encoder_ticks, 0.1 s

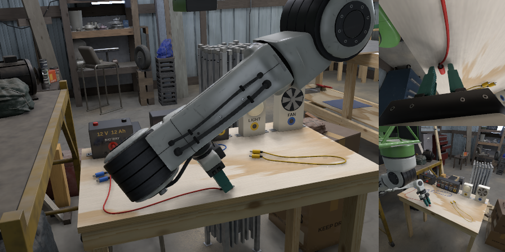R joints -95 59 112 107 -83 -71 74, 637 65 842, 2 -49 -87, 100 5 0, 28. Torso joints 480. Base. Camera -174 363 1318, 91 -23 -33, -26 -96 -5
965,2724,3320,3265,1108,1241,2886,28,480,0,0,2048

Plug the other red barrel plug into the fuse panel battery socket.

964,2720,3323,3260,1112,1244,2890,28,481,0,0,2048
